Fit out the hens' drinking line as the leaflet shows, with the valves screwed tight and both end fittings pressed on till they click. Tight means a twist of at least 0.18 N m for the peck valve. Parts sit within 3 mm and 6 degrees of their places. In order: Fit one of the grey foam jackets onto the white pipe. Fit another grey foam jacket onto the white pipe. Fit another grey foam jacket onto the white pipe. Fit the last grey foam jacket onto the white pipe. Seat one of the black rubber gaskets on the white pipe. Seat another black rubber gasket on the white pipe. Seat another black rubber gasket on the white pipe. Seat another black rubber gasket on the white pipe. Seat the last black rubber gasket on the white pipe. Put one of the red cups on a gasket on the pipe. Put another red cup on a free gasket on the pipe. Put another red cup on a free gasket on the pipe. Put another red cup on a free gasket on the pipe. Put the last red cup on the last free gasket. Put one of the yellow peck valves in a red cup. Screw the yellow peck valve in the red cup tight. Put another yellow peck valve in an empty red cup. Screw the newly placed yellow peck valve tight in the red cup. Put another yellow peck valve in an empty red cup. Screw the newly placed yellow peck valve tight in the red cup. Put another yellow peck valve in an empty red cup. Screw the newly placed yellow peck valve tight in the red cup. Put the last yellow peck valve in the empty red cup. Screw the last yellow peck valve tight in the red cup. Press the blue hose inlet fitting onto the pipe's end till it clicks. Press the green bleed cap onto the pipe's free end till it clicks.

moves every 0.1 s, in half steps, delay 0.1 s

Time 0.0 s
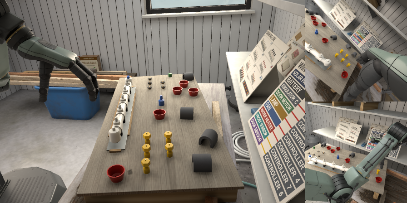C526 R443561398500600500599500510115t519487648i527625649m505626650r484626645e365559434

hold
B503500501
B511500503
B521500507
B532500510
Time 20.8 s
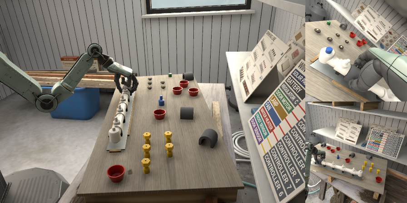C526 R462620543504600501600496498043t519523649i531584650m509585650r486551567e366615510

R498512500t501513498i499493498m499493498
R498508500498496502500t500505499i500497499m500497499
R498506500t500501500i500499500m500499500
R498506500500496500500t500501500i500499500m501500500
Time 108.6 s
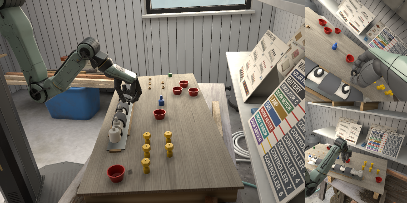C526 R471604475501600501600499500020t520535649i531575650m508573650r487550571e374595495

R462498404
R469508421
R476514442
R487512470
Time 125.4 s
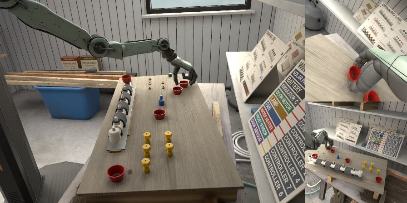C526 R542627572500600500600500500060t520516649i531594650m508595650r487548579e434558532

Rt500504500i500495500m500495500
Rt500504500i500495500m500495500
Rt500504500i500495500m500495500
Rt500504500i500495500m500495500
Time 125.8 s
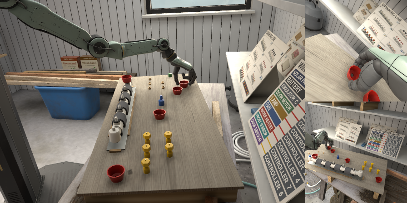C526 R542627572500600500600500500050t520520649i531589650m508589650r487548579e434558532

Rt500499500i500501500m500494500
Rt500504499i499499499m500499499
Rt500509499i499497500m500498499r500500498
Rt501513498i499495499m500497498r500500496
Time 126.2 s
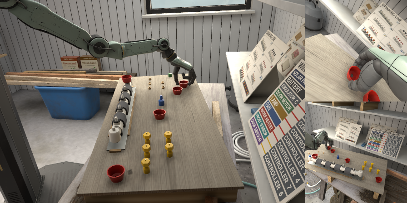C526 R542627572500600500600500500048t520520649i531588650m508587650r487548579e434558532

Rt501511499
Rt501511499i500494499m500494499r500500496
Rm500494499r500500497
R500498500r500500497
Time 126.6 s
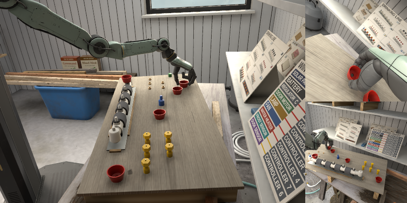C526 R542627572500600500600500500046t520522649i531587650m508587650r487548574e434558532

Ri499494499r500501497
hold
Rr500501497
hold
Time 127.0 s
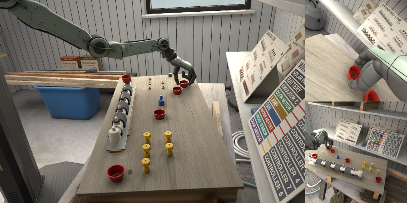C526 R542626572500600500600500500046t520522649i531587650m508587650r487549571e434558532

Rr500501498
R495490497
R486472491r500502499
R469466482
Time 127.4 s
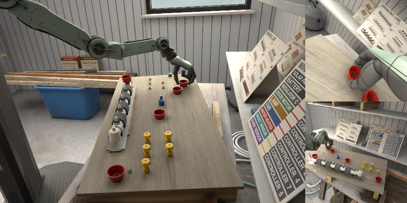C526 R541625571500600500600500500046t520522649i531587650m508587650r487551568e434559532

R455470475500500500500
R449476473
R444478472
R437478467
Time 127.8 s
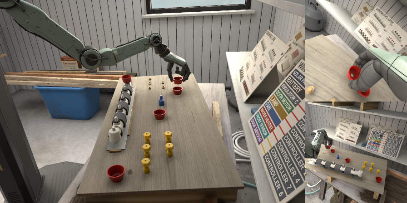C526 R532618566501600500600499500046t520522649i531587650m508587650r487552568e424570527

R430476463
R421474459
R414474454
R411474453
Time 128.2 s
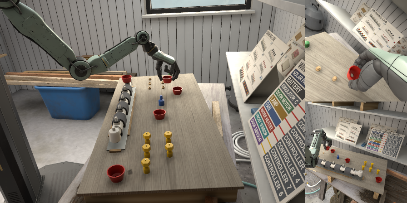C526 R515612558501600501600499500046t520522649i531587650m508587650r487552568e411581521

R409472451
R406470450
R406470450
R407472452
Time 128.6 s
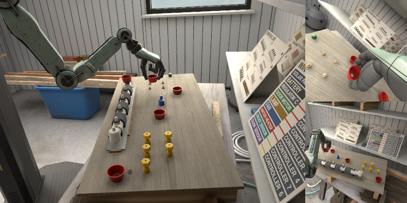C526 R495605547501600501600499500046t520522649i531587650m508587650r487552568e396589514

R407472452
R406474450
R404478450
R414488456
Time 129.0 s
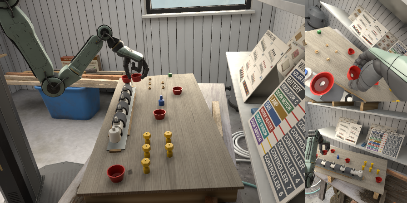C526 R474599536501600501600499500046t520522649i531587650m508587650r487552568e381594507

R432504464
R458512477
R482508492
R498502498
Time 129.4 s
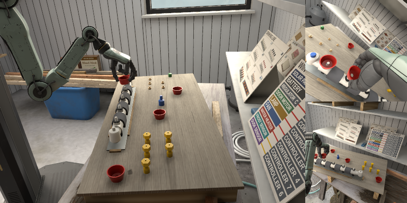C526 R461600529501600501600499500046t520522649i531587650m508587650r487552568e368596502

hold
hold
R498516500
R498532498
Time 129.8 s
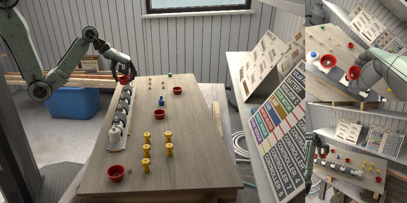C526 R462600529500600500600500500046t520522649i531587650m508587650r487552568e368596502

R500534498
R500526500
R500516500
hold
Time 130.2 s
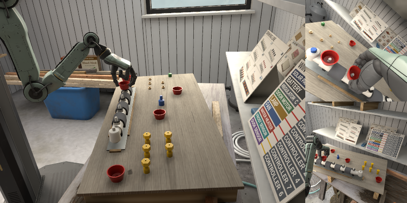C526 R461607529500600500600500500046t520522649i531587650m508587650r487552568e364596500

R500500500
hold
Rt500508499i499496500m500496499
R500500500500498500500t500503500i500499500m500499500
R500500500500496500500t500499500i500501500m500501500
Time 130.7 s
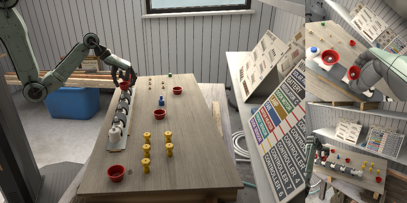C526 R461607529500600500600500500047t520521649i531587650m508587650r487552568e363596500

hold
R500498500500498500500t500499500i500501500m500501500
Rt500499500i500501500m500501500
Rt500497500i500503500m500503500
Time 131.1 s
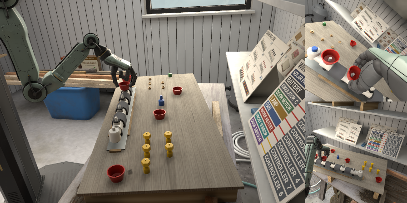C526 R461607529500600500600500502050t520520649i531589650m508588650r487552568e363596500

Rt500494500i500507500m500508500r500499503
Rt500492500i500509500m500510500r500499506
Rt500501500i500501500m500501500r500499506
R500484500t500501500i500501500m500500499r500499506
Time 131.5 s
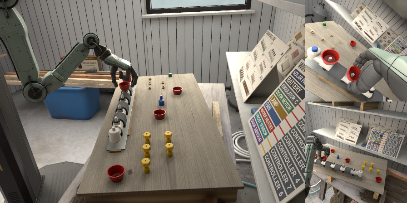C526 R461607529500600500600500502065t519513649i531597650m508597650r487551572e363596500

R502468502t500498500i500503500m500503500r500498505
R522462507t500492500i500508500m500508500r500498504
R546464514t500494500m500507500r500499503
R570478519
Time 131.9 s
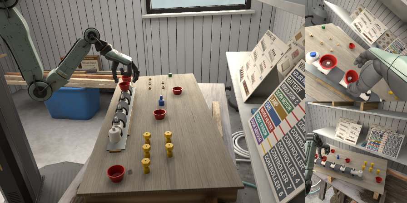C526 R465600530500600500600500502072t519510649i531601650m508601650r487548579e369596502

R588494525
R595504527
R595508527500502498500
R594512526
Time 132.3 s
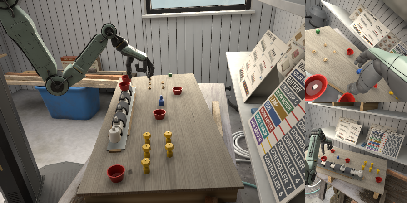C526 R484599536499600500600501502076t519509649i531603650m508604650r487548580e386593508

R594516526
R594518526
R594520526502502498500
R592524526
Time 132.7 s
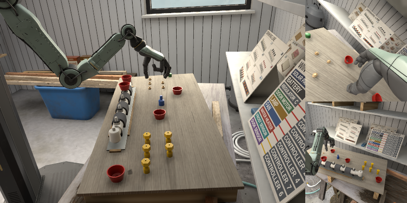C526 R505603542499600500600501501076t519509649i531603650m508604650r487548580e402587512

R590530526
R585540523
R579548521501502496500
R555554514
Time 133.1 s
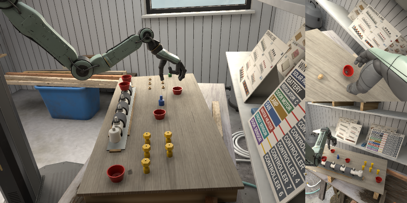C526 R524610547498600500600502500076t519509649i531603650m508604650r487548580e416579517

R530552507
R511534504
hold
hold
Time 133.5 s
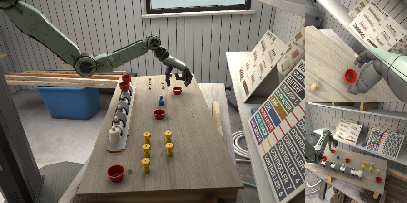C526 R531618549499600500600501500076t519509649i531603650m508604650r487548580e420576518

hold
hold
hold
R502520500t500502500i500497500m500497500
R502538500t500504500i500495500m500495500
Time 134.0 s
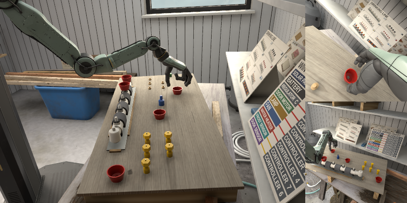C526 R530619549500600500600500500076t519509649i531603650m508604650r487548580e419576518

R500538500m500495500
R500528500t500504500i500495500m500495500
R498514500t500503500i500495500m500495500
R498504500t500504500i500495500m500495500
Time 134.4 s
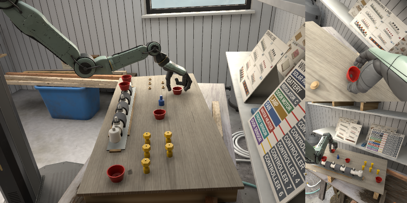C526 R531626549500600500600500500066t519512649i531598650m508598650r487548580e419577518

Rt500504500i500495500m500495500
Rt500504500i500494500m500495500
Rt500504500i500494500m500495500
Rt500504500i500494500m500495500
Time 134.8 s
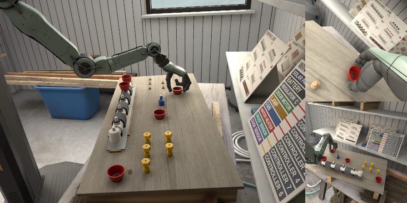C526 R531627549500600500600500500055t520517649i531591650m508591650r487548580e419577518

Rt500505500i500494500m500495500
Rt500500499i500499500m500495500
Rt500504499i499498499m500499499
Rt500508499i499497499m500498499r500500498
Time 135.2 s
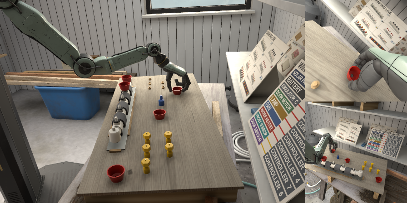C526 R531627549500600500600500500049t519518649i531586650m508586650r487548580e419577518

Rt501513499i499495499m500497499r500500496
Rm500496499
Ri499493499m500495499r500500496
Rr500500497
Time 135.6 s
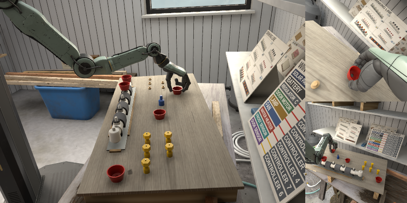C526 R531627549500600500600500500047t519521649i531586650m508587650r487549576e419577518

R500498498r500500497
R492484494r500501497
R478470486
R457462473500498500500r500501497
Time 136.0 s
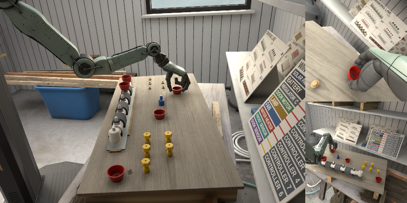C526 R530625548500600500600500500047t519520649i531585650m508586650r487549572e418577517

R437462459
R427464451500496500500r500501497
R422466448498494502500
R420468447498494502500
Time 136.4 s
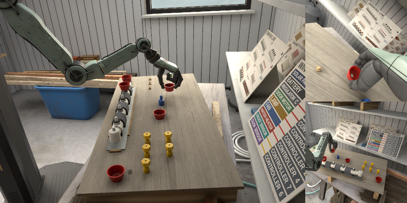C526 R517617540501600500600499501046t519520649i531585650m508586650r487550569e407585512

R420468447498494502500
R420468447498494502500
R420470447500494502500
R420472447501494504500
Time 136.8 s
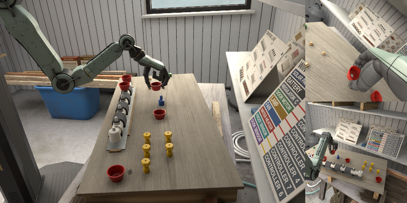C526 R500609529501600500600499506046t519520649i531585650m508586650r487551568e393591506

R420470447499494504500
R420470447498494502500
R420474445498494502500
R420476445498494502500
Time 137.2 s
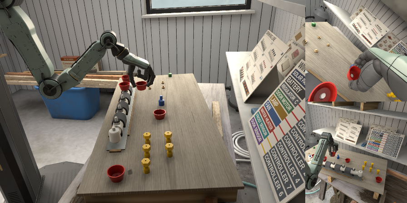C526 R482603517501600500599499510046t519520649i531585650m508586650r487551568e381594501

R420480447
R432494456500498502500
R451506466
R473506482
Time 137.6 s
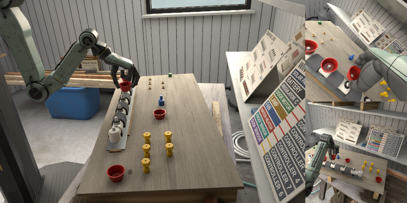C526 R465599506501600501599499513046t519520649i531585650m508586650r487551568e368596499

R492502494498500502500
hold
hold
R498516500
